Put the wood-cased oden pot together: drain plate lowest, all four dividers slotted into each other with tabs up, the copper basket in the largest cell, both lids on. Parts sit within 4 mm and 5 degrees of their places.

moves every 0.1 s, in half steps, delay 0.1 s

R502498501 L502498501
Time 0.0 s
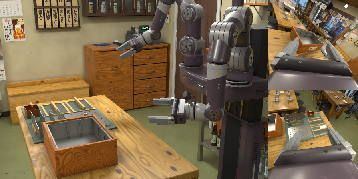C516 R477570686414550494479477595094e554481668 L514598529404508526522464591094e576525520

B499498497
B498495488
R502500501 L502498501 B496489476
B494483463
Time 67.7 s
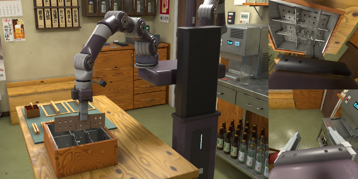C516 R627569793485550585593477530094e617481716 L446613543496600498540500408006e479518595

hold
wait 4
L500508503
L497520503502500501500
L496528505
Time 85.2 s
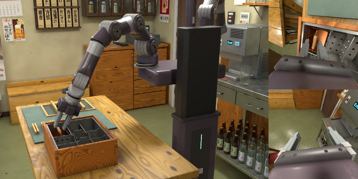C516 R627569793485550585593477530094e617481716 L415630568455589498583542536030e472526605

L450454596510502490500
L439484618510500490500
L437504630512500489500
L439510634513502490500
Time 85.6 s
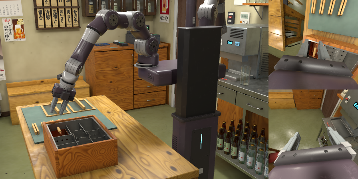C516 R627569794485550585593477530094e617481716 L407620585460592503585536538034e467516614

L445512633512502492500
L450510633512500492500
L455510634512500492500
L458510639512502492500
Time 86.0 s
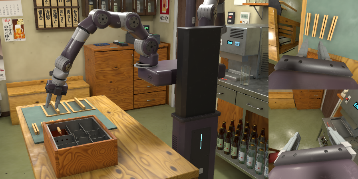C516 R627569794485550585593477530094e617481716 L395622613467594510588526541034e456516627

L461512642512502492500
L465510640512500492500
L468510642513500490500
L474510642513500490500
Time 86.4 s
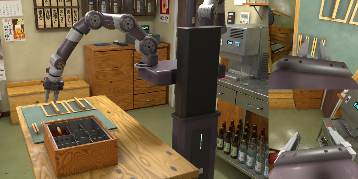C516 R627569794485550585593477530094e617481716 L387625642474595517589517542034e449519641

L478512643513502490500
L481512640514502493500
L486516631514500493500
L488524615511500493500
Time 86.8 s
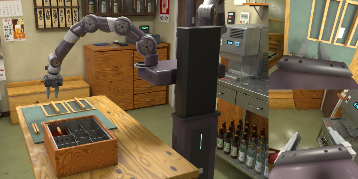C516 R627569794485550585593477530094e617481716 L382628671481595525590507543034e443525655

L491536586509500495500
L493544556
L494538529
L497526513
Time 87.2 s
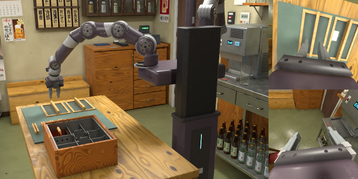C516 R627570794485550585593477530094e617481716 L380635689485594530590500543034e440534665

L500512503
hold
hold
hold
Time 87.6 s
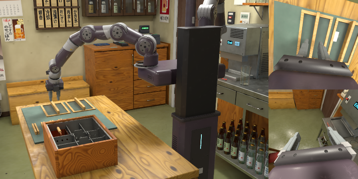C516 R627569794485550585593477530094e617481716 L379639691485594530590500543034e439538666

hold
hold
L501498498
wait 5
L503506503501502498500
L502516507
L500530513
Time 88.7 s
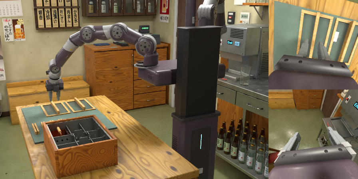C516 R627569794485550585593477530094e617481716 L379640691485594531590500543034e439539665

L496540517498500499500
L494542516
L495538512500500500500
L498526509
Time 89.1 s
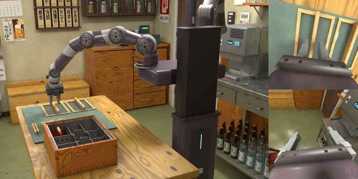C516 R627569794485550585593477530094e617481716 L379648694487594530591499542034e438547668

L501516506
L500506503
hold
hold
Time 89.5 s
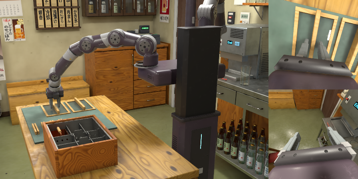C516 R627569794485550585593477530094e617481716 L378652696487594531591499542034e438552668

L501496498502500501466
hold
hold
hold
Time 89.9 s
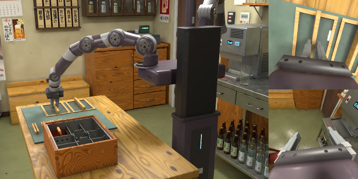C516 R627569794485550585593477530094e617481716 L378652696486594531591499542013e438552668

hold
hold
L503488500
L503472500
L501446498
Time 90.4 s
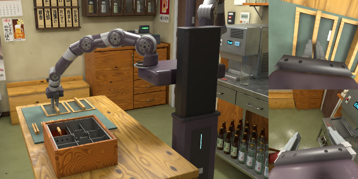C516 R627569794485550585593477530094e617481716 L378650696486594531591499542013e438550668

L502422494
L507398482500494500500
L510384466498488499500
L514388436498478499500
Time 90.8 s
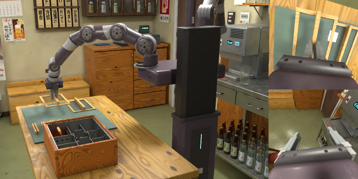C516 R626569794485550585593477530094e617481716 L378634694485594531589500545013e439538667

L519404407501466498500
L526436384501458498500
L529460371500456500500
L534480365498454499500
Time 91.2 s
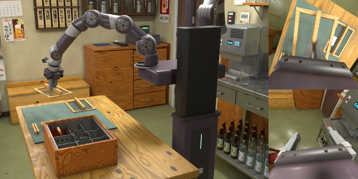C516 R627569794485550585593477530094e617481716 L382617674478594527576499566013e446518658

L537486364498454499500
L541488363498454499500
L542490364500454500500
L548490363500456500500
